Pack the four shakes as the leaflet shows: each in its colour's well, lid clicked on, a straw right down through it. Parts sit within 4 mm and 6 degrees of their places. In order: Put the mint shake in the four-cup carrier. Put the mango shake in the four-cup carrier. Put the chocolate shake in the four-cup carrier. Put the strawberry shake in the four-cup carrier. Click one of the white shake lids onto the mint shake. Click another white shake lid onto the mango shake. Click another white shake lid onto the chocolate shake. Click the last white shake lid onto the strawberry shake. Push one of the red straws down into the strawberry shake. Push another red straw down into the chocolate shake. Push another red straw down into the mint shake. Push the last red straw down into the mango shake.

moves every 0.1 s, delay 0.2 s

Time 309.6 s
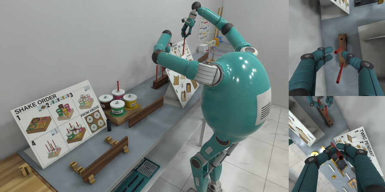C529 R580581666473596510458479588001t500490645i512507645m488511646e657564642 L537626642499594535572525435022t500520646i512481647m488481647e521592551

L500521502t500495500i500504500m500505500
L500517501t500494500i500505500m500506500
L500511501t500494500i500505500m500506500e499503499
L500506500t500494500i500505500m500506500
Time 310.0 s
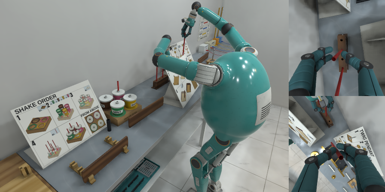C529 R580581665473596510458479588001t500490645i512507645m488511646e657564642 L537634643499593536572525436015t500517646i512484647m488484647e521596552

Lt500494500i500505500m500506500
Lt500494500i500505500m500506500
Li500505500m500502500
Lt500500499i500505500m500501499
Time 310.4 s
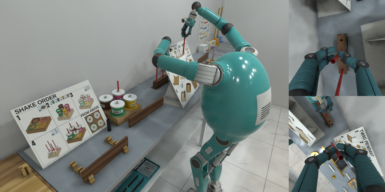C529 R580581665473596510458479588001t500490645i512507645m488511646e657564642 L537636643499593536572525436004t500511646i512490647m488489648e521597551

Lt500497498i500501499m500505498
Lt500495498i500501499m500506498
hold
hold
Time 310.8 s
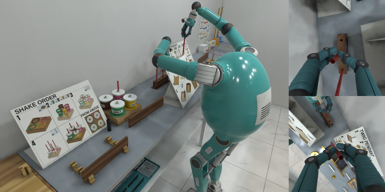C529 R580581665473596510458479588001t500490645i512507645m488511646e657564642 L537636643499593536572525436001t500510646i512493646m488490647e521597551

L500496500
L500492500
L500485500
L500478500
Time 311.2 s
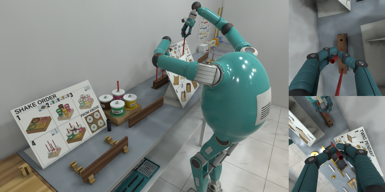C529 R580581665473596510458479588001t500490645i512507645m488511646e657564642 L537634643499593536572525436001t500509646i512493646m488489648e521596551

L500472500499499499500
L500469500
L502468499
L503468497
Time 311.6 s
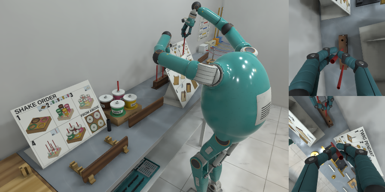C529 R580581665473596510458479588001t500490645i512507645m488511646e657564642 L537623643500594535573524436001t500509646i512493646m488489648e522590553

L506471492500504500500
L510474486500508500500
L515475479500512500500e492487489
L519474475500514500500
